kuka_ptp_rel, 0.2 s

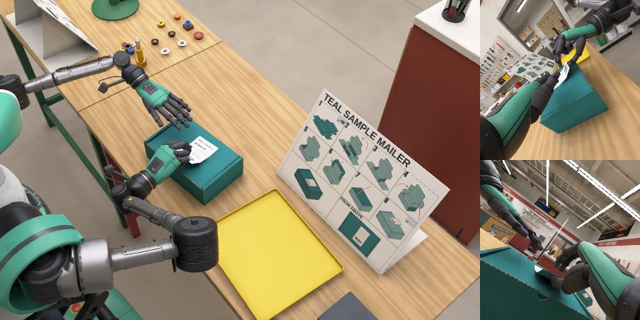R joints 90 31 -120 120 -25 -94 115, 520 -29 937, 82 5 -57, 57 3 82, 16, tips 15 29 125, 24 60 125, 6 60 126, -10 40 66, -22 39 59. L joints 64 42 -55 75 115 -67 -69, 565 123 902, 5 -34 -94, -10 94 -34, 29, tips 55 -104 74, 26 -143 97, 4 -153 102, -18 -145 98, -40 -123 85. Torso joints 241. Base. Camera 20 -780 2048, 43 44 -79, 72 -69 0

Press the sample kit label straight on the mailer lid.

R: PTP_REL {A1 -0.03, A2 0.12, A3 0.09, A4 0.11, A5 0.45, A6 0.26, A7 -0.24}
R: GRIP(14.5)
L: GRIP(28.7)
